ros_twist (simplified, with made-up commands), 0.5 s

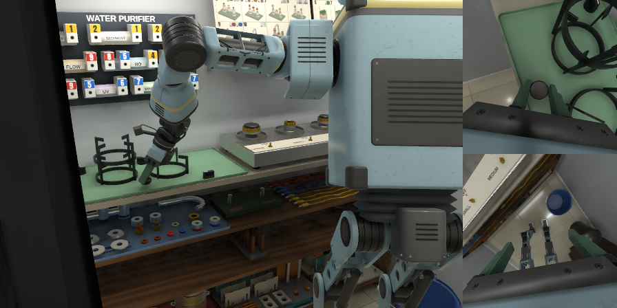R 310 -97 1053, 0 0 -100, 0 -100 0, 110. L 108 715 822, 2 49 -87, 100 -4 0, 36. Base. Camera -1009 421 1287, 95 2 -33, 2 -100 1

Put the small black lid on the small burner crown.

right_twist: {linear: {x: 0.000, y: 0.000, z: 0.000}, angular: {x: 0.00, y: 0.00, z: 0.00}}
right_gripper: {position: 0.110}
left_twist: {linear: {x: 0.145, y: -0.128, z: 0.156}, angular: {x: 0.01, y: 0.00, z: -0.45}}
left_gripper: {position: 0.029}
cmd_vel: {linear: {x: 0.000, y: 0.000}, angular: {z: 0.000}}
